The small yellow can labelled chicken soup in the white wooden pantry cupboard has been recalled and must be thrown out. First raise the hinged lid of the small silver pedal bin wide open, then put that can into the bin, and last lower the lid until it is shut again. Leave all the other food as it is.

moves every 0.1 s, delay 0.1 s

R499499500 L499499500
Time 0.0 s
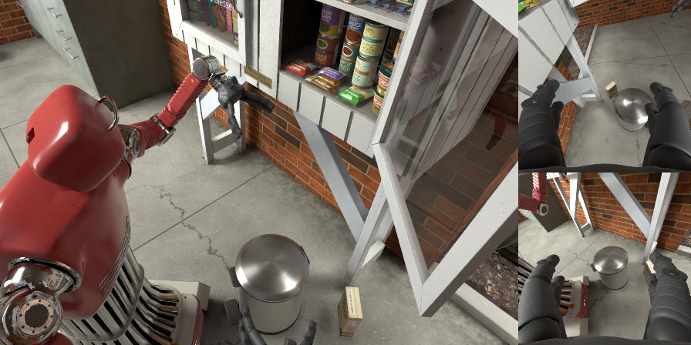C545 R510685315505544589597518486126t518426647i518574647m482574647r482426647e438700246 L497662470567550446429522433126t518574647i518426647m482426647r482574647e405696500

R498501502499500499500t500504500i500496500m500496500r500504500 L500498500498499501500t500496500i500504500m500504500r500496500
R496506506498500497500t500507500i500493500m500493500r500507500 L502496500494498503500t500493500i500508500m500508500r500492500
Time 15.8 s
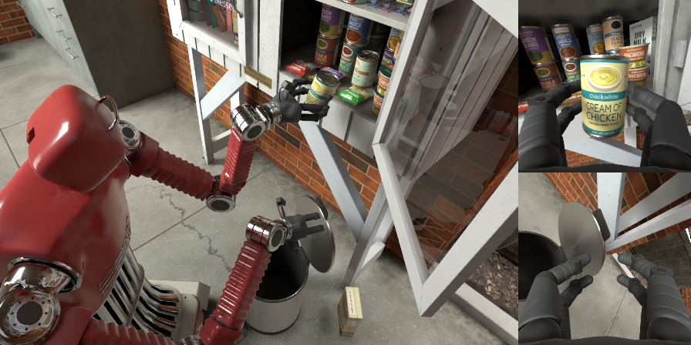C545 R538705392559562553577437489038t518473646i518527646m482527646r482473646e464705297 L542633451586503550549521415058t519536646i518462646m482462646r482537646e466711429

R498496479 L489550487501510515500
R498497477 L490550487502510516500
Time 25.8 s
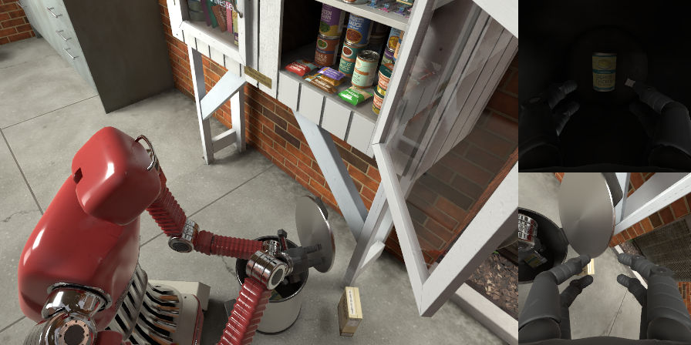C545 R539720379559562552577437488038t518473646i518527646m482527646r482473646e467734296 L515828413505600499422504437081t519548647i518452647m482452647r482548646e431758423

R503494525 L498441499499501491500e483503505
R503494524 L498442500499501489500e484503506
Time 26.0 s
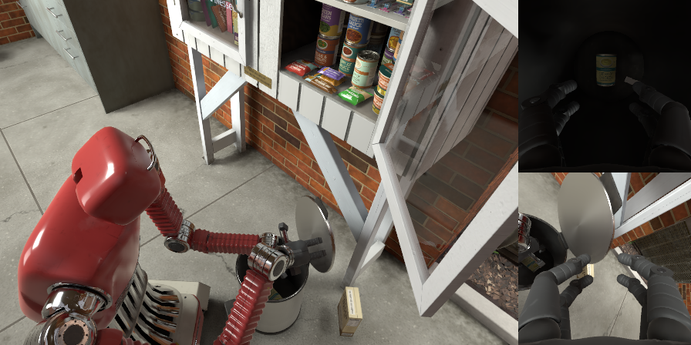C545 R540719386559562552577437488038t518473646i518527646m482527646r482473646e469732303 L514813413512599499422509437081t519548647i518452647m482452647r482548646e425759424

R503495523 L499447500499500489500e488502504
R503495523 L499452501499499490500
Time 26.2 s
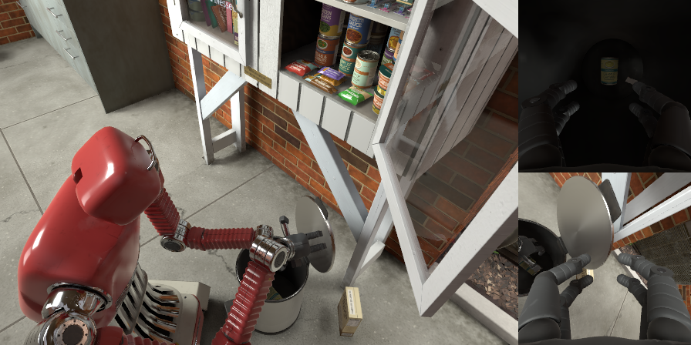C545 R541718389559562552577437488038t518473646i518527646m482527646r482473646e470731305 L514804413518598498423513438081t519548647i518452647m482452647r482548646e423760425

R503494524 L497461505499499492500
R504494525 L495471510499498494500
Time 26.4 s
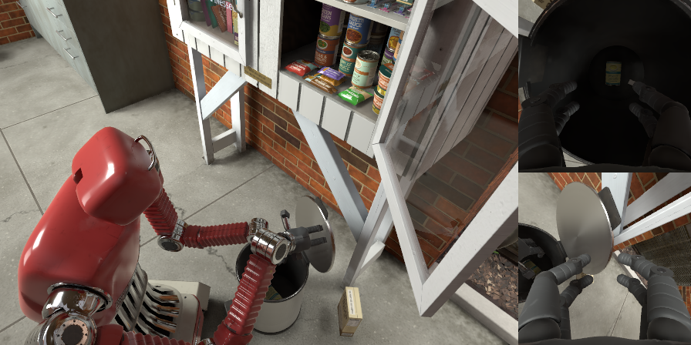C545 R542717395559562552577437488038t518473646i518527646m482527646r482473646e472729311 L514792413527596497425519437081t519548647i518452647m482452647r482548646e420760425

R503495524 L493481518500497496500
R503495523 L490486526500495497500
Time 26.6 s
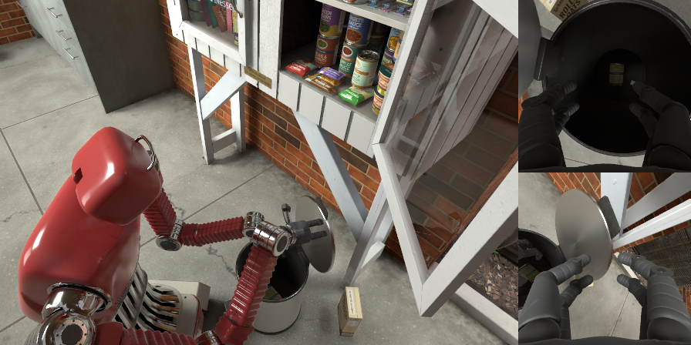C545 R543717400559562552577437488038t518473646i518527646m482527646r482473646e472728313 L513788415530595497426521436081t519548647i518452647m482452647r482548646e419760426

R503495524 L485489537500492498500
R504494525e505487518 L482490546501490498500
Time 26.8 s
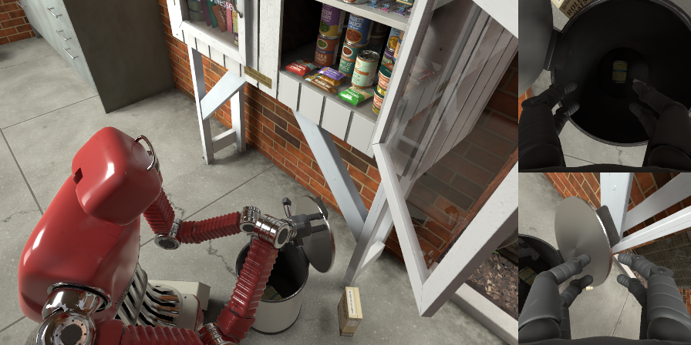C545 R544716404559562552577437488038t518473646i518527646m482527646r482473646e473726317 L511785420532595498428523434081t519548647i518452647m482452647r482548646e417760428

R503494524 L481491552501489498500
R503495523 L480493553501489497500
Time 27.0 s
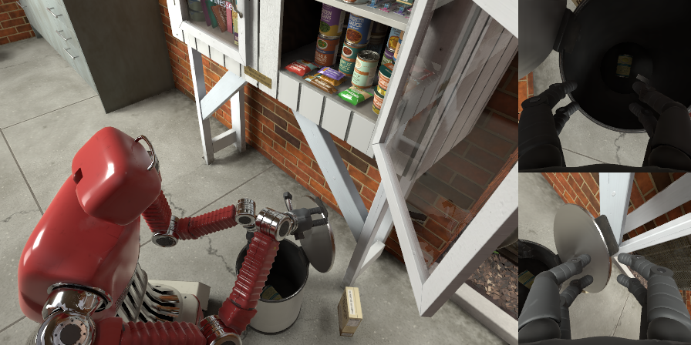C545 R545715411559562552577437488038t518473646i518527646m482527646r482473646e474722322 L507783432534594502435525428081t519548647i518452647m482452647r482548646e411760433

R504494530e506483520 L480495552501488497500
R505493535e511473519 L481496553501487497500
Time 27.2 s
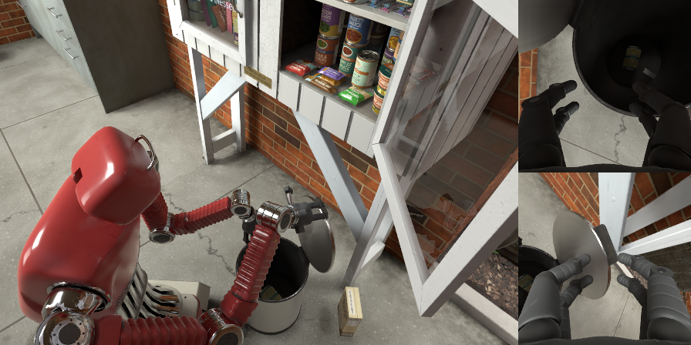C545 R546714416559562552577437488038t518473646i518527646m482527646r482473646e475719327 L503782443536593505442526423081t519548647i518452647m482452647r482548646e406760435

R504493530e512472512 L483498551501487497500
R502494519500500500500e510479506 L484499546501488497500
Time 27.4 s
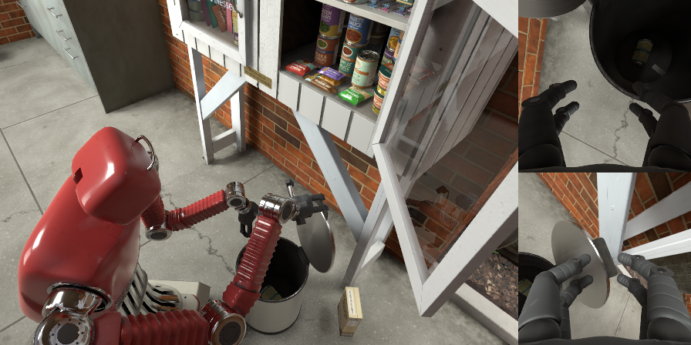C545 R547713424559562552577437488038t518473646i518527646m482527646r482473646e478713330 L500781454537592508450527418081t519548647i518452647m482452647r482548646e403759438

R501497508e506489502 L487499535501490498500
R500498503 L491498526501492498500
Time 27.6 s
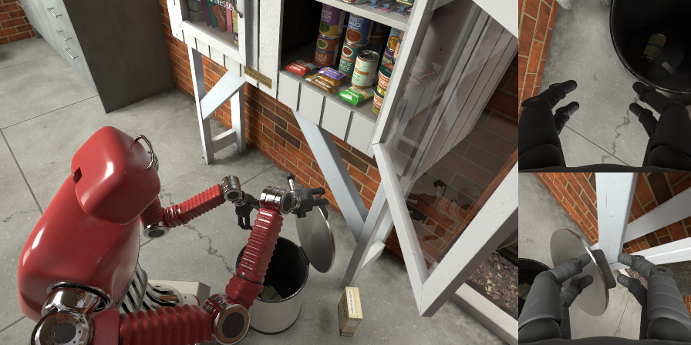C545 R548713426559562551577437488038t518473646i518527646m482527646r482473646e479711330 L497781462538592511456528415081t519548647i518452647m482452647r482548646e401759438

L492498522500493498500
L492499521500493499500
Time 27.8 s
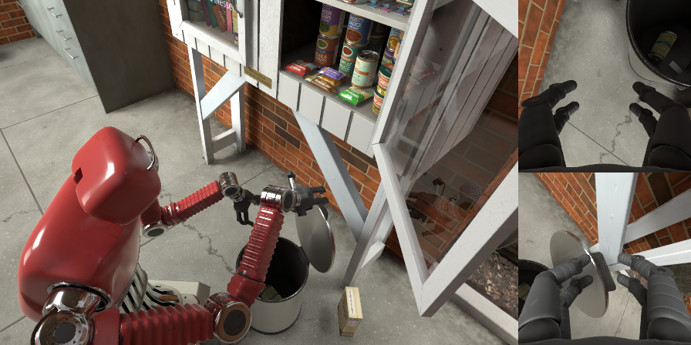C545 R548712427559562552577437488038t518473646i518527646m482527646r482473646e479710330 L495781468539591514461529413081t519548647i518452647m482452647r482548646e400759439

L493498518501494499500
L494498515501494499500
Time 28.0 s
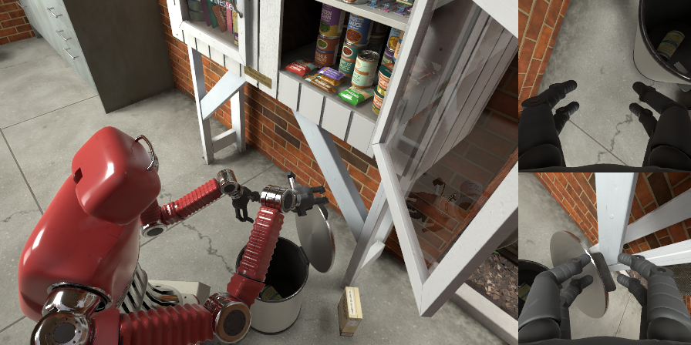C545 R548713427559562552577437488038t518473646i518527646m482527646r482473646e479710330 L493781473539591516467530410081t519548647i518452647m482452647r482548646e398758440

L496498508
hold
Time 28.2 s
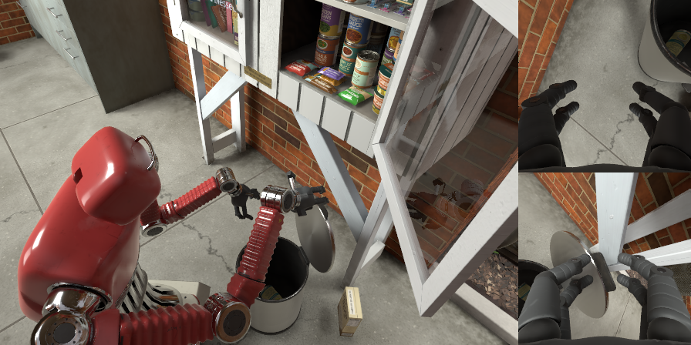C545 R548713427559562552577437488038t518473646i518527646m482527646r482473646e479710330 L493781476539591517470530410081t519548647i518452647m482452647r482548646e398758440

hold
R500499500
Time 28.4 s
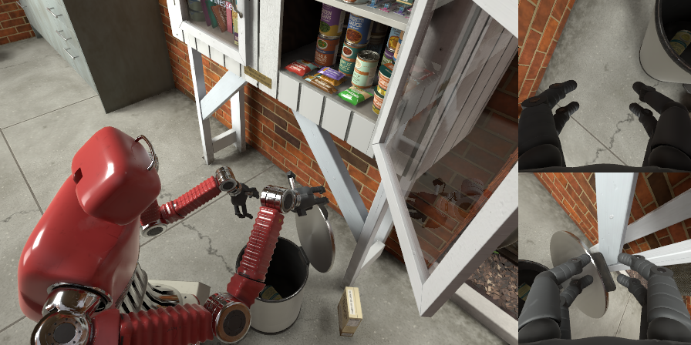C545 R548713427559562552577437488038t518473646i518527646m482527646r482473646e479710330 L492781476539591518471530409081t519548647i518452647m482452647r482548646e398758440

R504502501
R508505503
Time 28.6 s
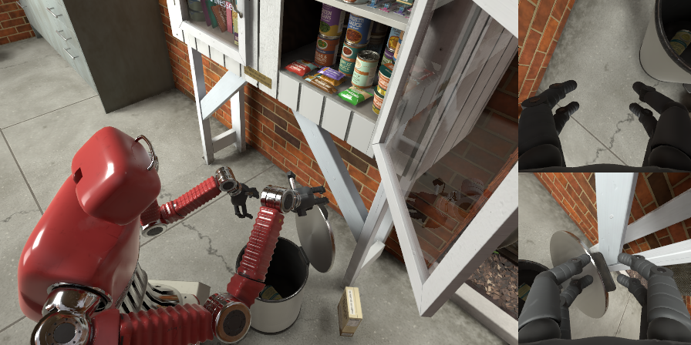C545 R549713427559562552577437488038t518473646i518527646m482527646r482473646e479710330 L492781476539591518471530409081t519548647i518452647m482452647r482548646e398758440

R510510504
R509514503
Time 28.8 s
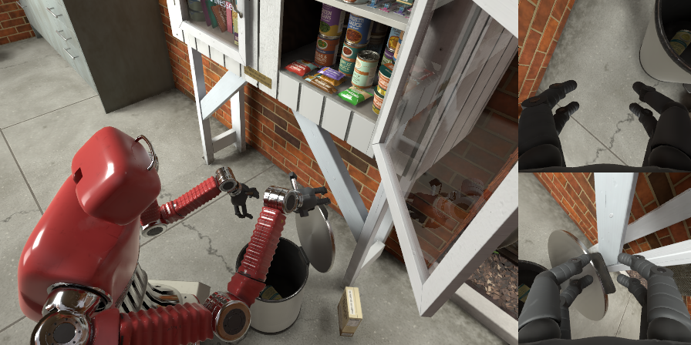C545 R551715428559562552577437488038t518473646i518527646m482527646r482473646e479709331 L492781476539591518471530409081t519548647i518452647m482452647r482548646e398758440

R506516501
R501514500
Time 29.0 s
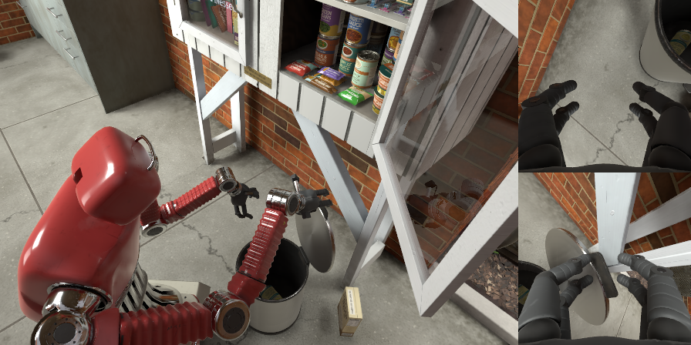C545 R552718428559562552577437488038t518473646i518527646m482527646r482473646e479710332 L492781476538591518471530409081t519548647i518452647m482452647r482548646e398758440

R492509497500498499500
R483505494499497498500
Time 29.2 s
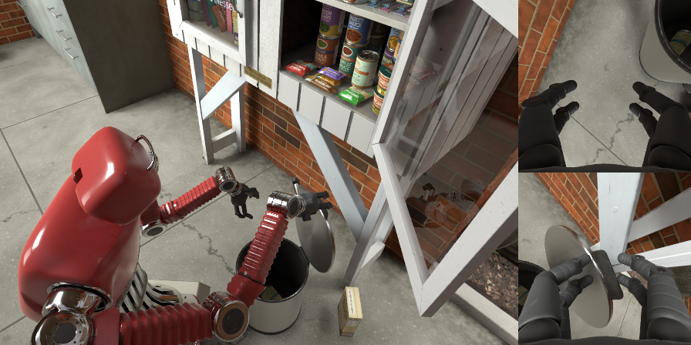C545 R552721428559562552577437488038t518473646i518527646m482527646r482473646e478711331 L492781476539591518471530409081t519548647i518452647m482452647r482548646e398758440

R472502490499495497500
R463501488498493496500e496520475
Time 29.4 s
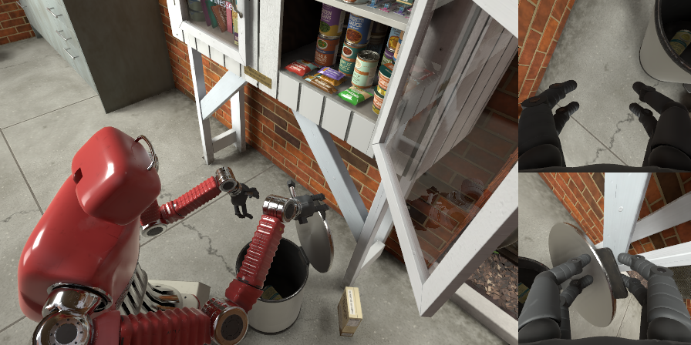C545 R546722426558561554576435492038t518473646i518527646m482527646r482473646e477716327 L492781476539591518471530409081t519548647i518452647m482452647r482548646e398758440

R459501485498493495500e495520472
R456502484497493495500
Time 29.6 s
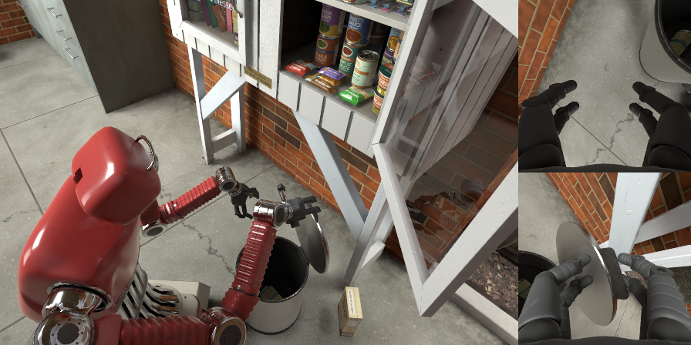C545 R538723423558560556574432497038t518473646i518527646m482527646r482473646e476721321 L492781476538591518471530409081t519548647i518452647m482452647r482548646e398758440

R456505484497493496500
R457508485497493496500
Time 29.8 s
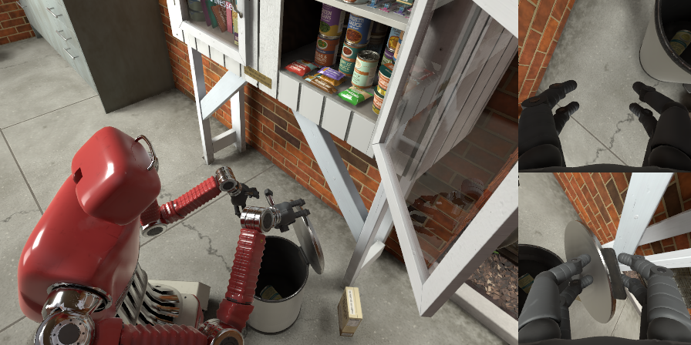C545 R528724420557559557571430502038t518473646i518527646m482527646r482473646e474725316 L492781476539591518471530409081t519548647i518452647m482452647r482548646e398758440

R457512485496494495500
R460515486496495495500e489516480
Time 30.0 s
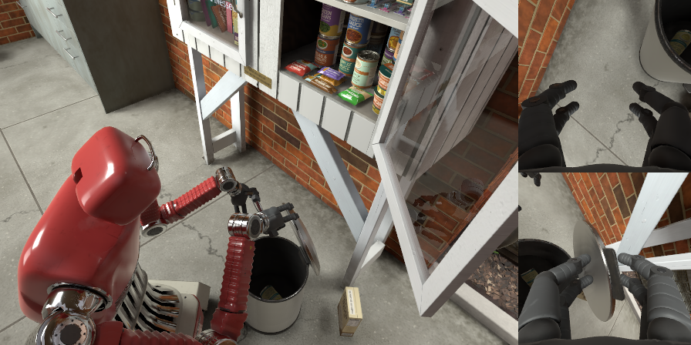C545 R519726417556559558568427507038t518473646i518527646m482527646r482473646e471729311 L492781476538591518471530409081t519548647i518452647m482452647r482548646e398758440

R460519486496496496500e488515480
R462521486496496496500e487515481
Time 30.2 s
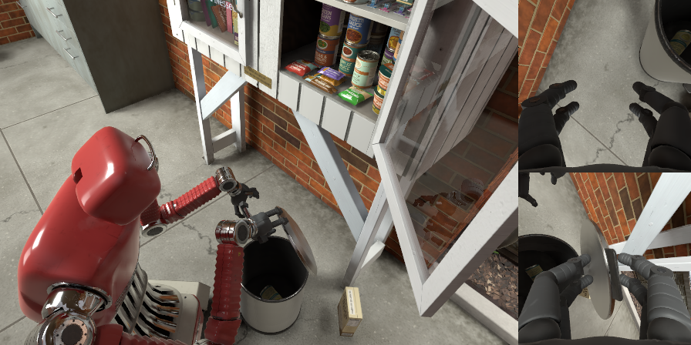C545 R511731414557558558566426511038t518473646i518527646m482527646r482473646e469732307 L492781476538591518471530409081t519548647i518452647m482452647r482548646e398758440

R463524487495497496500e485516483
R465527487495497496500
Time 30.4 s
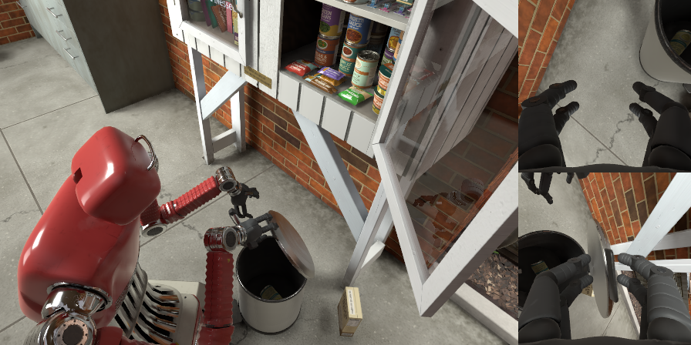C545 R505734412557558558564424514038t518473646i518527646m482527646r482473646e467734305 L492781476538591518471530409081t519548647i518452647m482452647r482548646e398758440

R468528489495498495500
R469531489495498495500
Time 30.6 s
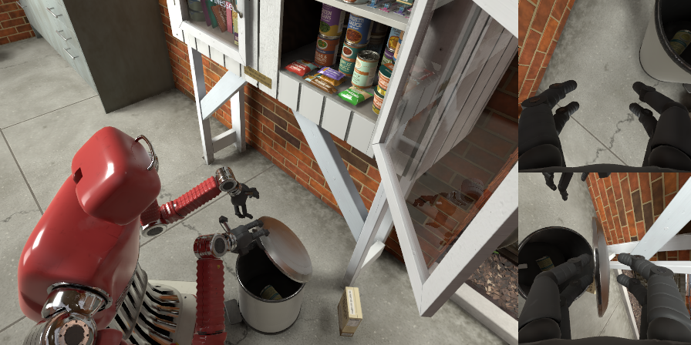C545 R498740409557559557561423518038t518473646i518527646m482527646r482473646e464737302 L492781476538591518471530409081t519548647i518452647m482452647r482548646e398758440

R471533490495498496500e482514486
R472536490496499496500e481513486
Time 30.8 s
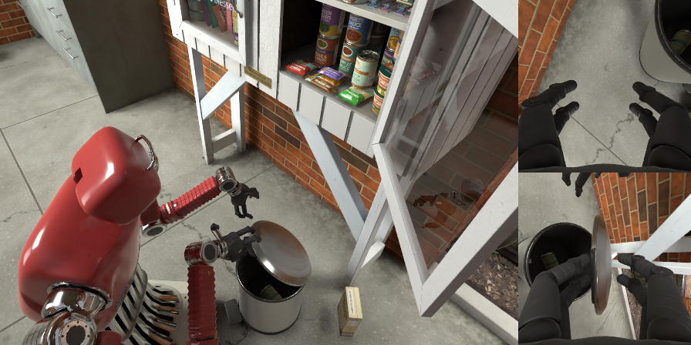C545 R492747407559559556558422521038t518473646i518527646m482527646r482473646e459741299 L492781476538591518471530409081t519548647i518452647m482452647r482548646e398758440

R475538491496500496500e480513488
R479539492495500496500e480512490
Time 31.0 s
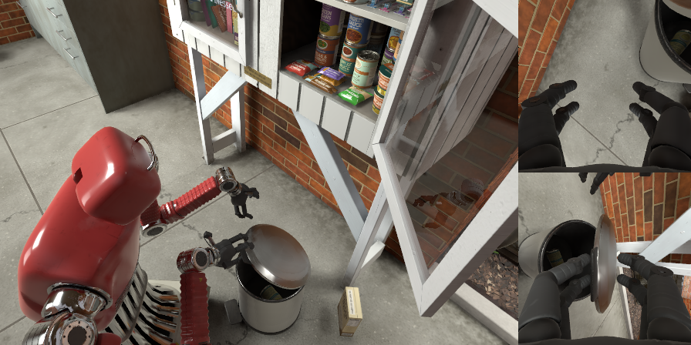C545 R486755405560558554556420524038t518473646i518527646m482527646r482473646e455744296 L492781476538591518471530409081t519548647i518452647m482452647r482548646e398758440

R483541494495500496500e480511492
R486543495496500496500e481511494
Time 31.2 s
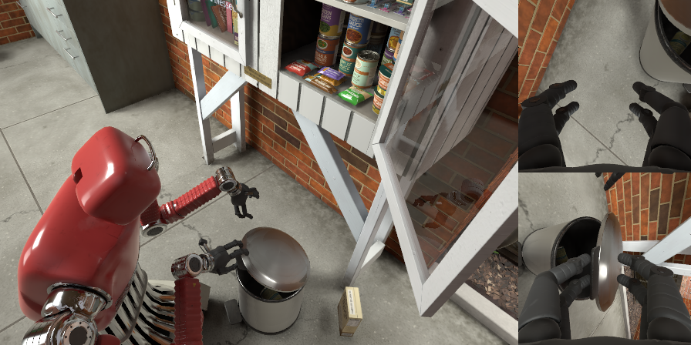C545 R482764404562559552553420527038t518473646i518527646m482527646r482473646e451746294 L492781476539591518471530409081t519548647i518452647m482452647r482548646e398758440

R489543496496501496500e482510496
R491542496496501496500e483509499
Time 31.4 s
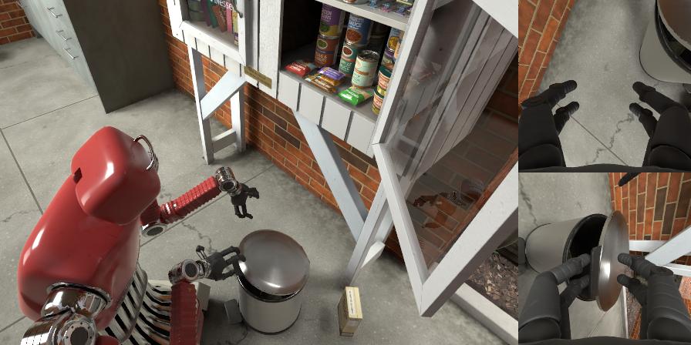C545 R480773403564558550551419529038t518473646i518527646m482527646r482473646e447748292 L492781476538591518471530409081t519548647i518452647m482452647r482548646e398758440

R494535498497501497500e486506501
R497528499498501498500e490505502
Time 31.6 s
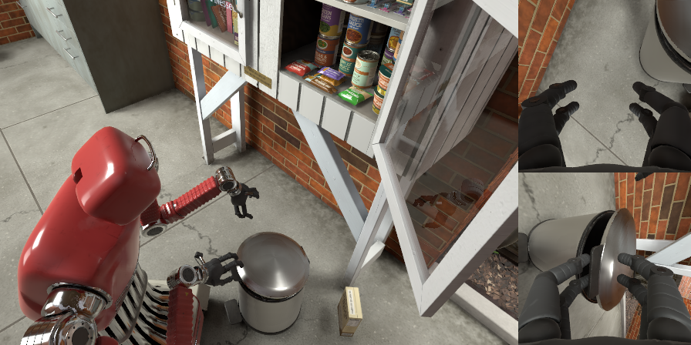C545 R478782402566558548549419531038t518473646i518527646m482527646r482473646e443750292 L492781476539591518471530409081t519548647i518452647m482452647r482548646e398758440

R498522499e493504503
R498516499499501499500e495503502
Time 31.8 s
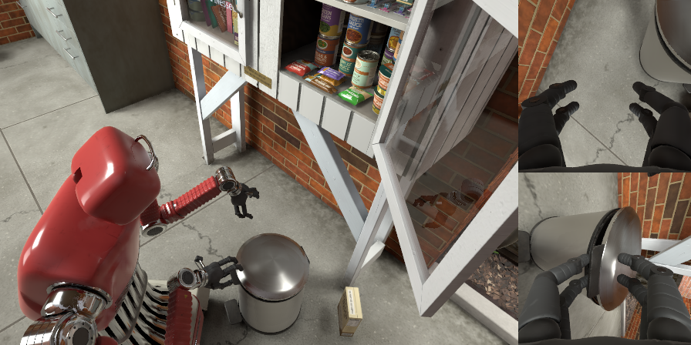C545 R478788402567558547548418532039t518472646i518527646m482527646r482473646e441751292 L492781476539591518471530409081t519548647i518452647m482452647r482548646e398758440

R496511499r500501500
R492507498r500501500
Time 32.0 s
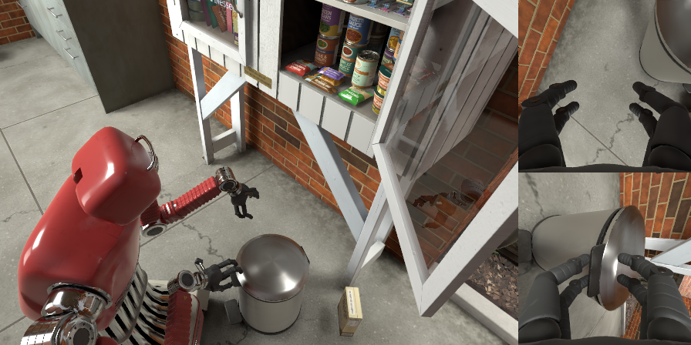C545 R477792402568557546548418532039t518472646i518527646m482527646r482473646e439752293 L492781476539591518471530409081t519548647i518452647m482452647r482548646e398758440

R482502494499500500500
R472497490
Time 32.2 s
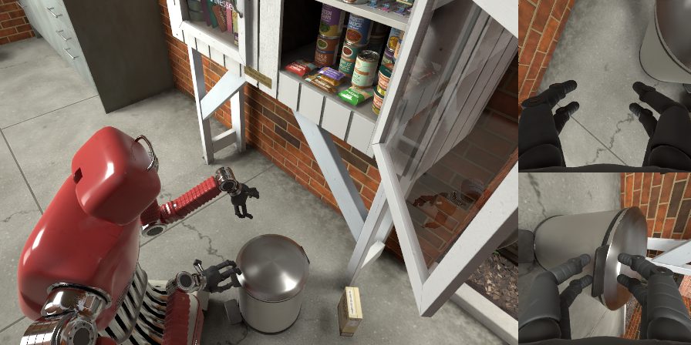C545 R475793401568558546548418532038t518473646i518527646m482527646r482473646e439753293 L492781476539591518471530409081t519548647i518452647m482452647r482548646e398758440

R464492487e483505489
R462489486e483504488
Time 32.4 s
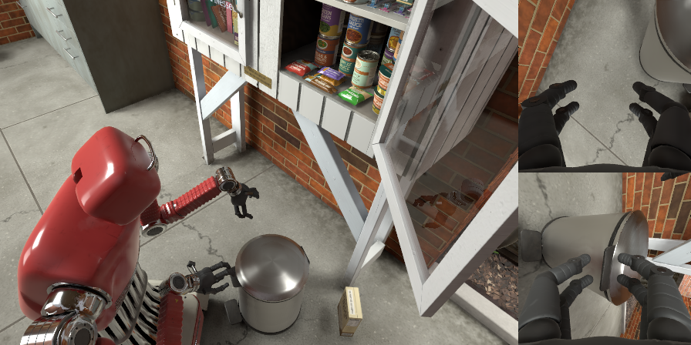C545 R469792399568558545548418532038t518473646i518527646m482527646r482473646e435754291 L492781476539591518471530409081t519548647i518452647m482452647r482548646e398758440

R471489490e486503491
R481493493e490502495
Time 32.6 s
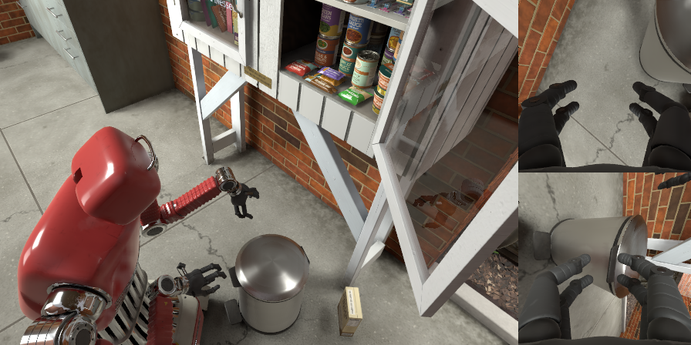C545 R461790396568558545548419532038t518473646i518527646m482527646r482473646e432755288 L492781476539591518471530409081t519548647i518452647m482452647r482548646e398758440

R491496497
hold
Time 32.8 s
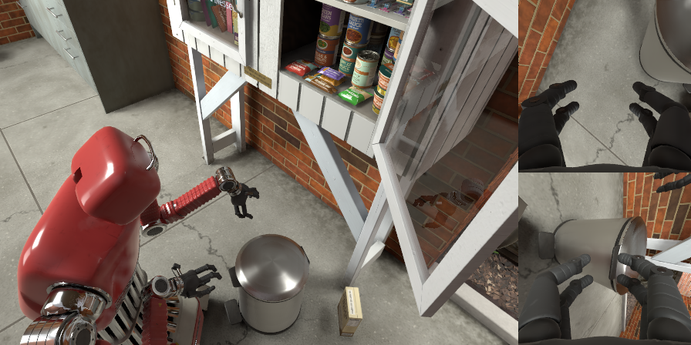C545 R458789395568558545548418532038t518473646i518527646m482527646r482473646e429755287 L492781476539591518471530409081t519548647i518452647m482452647r482548646e398758440

hold
hold
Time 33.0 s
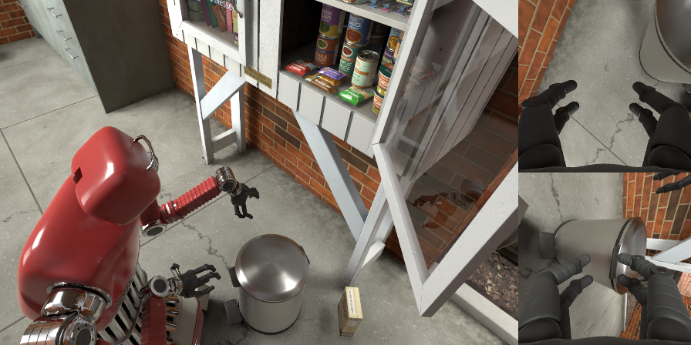C545 R457788395568558545548418532038t518473646i518527646m482527646r482473646e429755287 L492781476539591518471530409081t519548647i518452647m482452647r482548646e398758440

hold
hold
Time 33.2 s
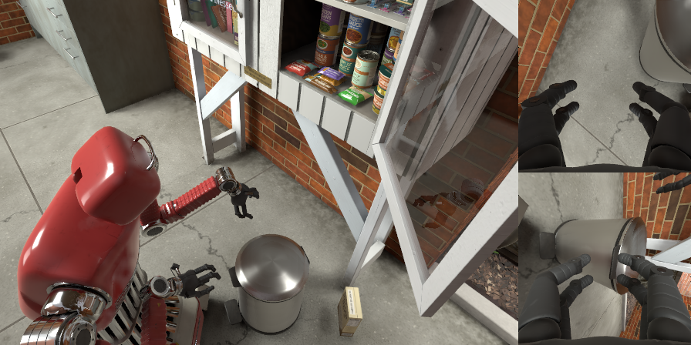C545 R457788395568558545548418532038t518473646i518527646m482527646r482473646e429755287 L492781476539591518471530409081t519548647i518452647m482452647r482548646e398758440

hold
hold
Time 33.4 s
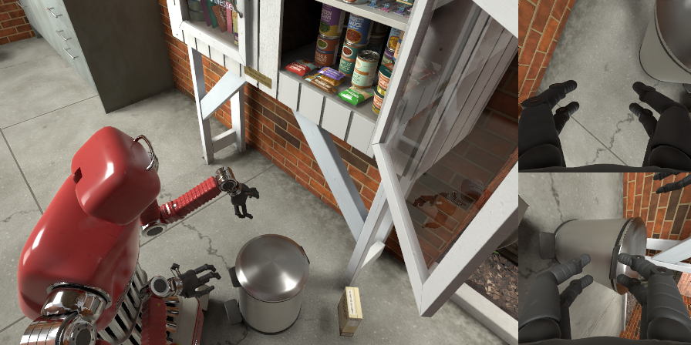C545 R457789395568558545548418532038t518473646i518527646m482527646r482473646e429755287 L492781476539591518471530409081t519548647i518452647m482452647r482548646e398758440

hold
hold
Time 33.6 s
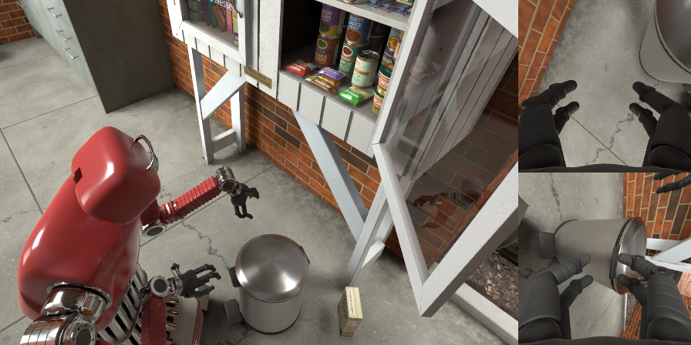C545 R457789395568558545548418532038t518473646i518527646m482527646r482473646e429755287 L492781476539591518471530409081t519548647i518452647m482452647r482548646e398758440

done
